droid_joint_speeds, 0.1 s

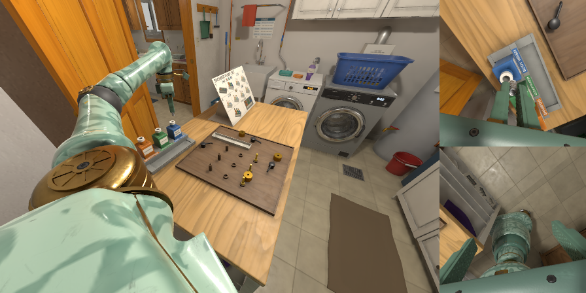R joints 128 32 -99 106 151 -110 108, 432 -115 260, 0 0 -100, 0 -100 0, 110. L joints 100 93 -74 65 132 -135 2, 313 716 196, -1 0 -100, -33 -94 0, 11. Torso joints 302. Base. Head 55 39. Camera 129 70 489, 45 63 -63, 82 -57 0

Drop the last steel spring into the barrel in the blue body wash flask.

[0.00, 0.00, 0.00, 0.00, 0.00, 0.00, 0.00, 0.00, -0.12, 0.05, -0.15, -0.09, -0.16, 0.41, -0.37, 0.91, 0.000, 0.000, 0.000, 0.00, 0.00, 0.00]
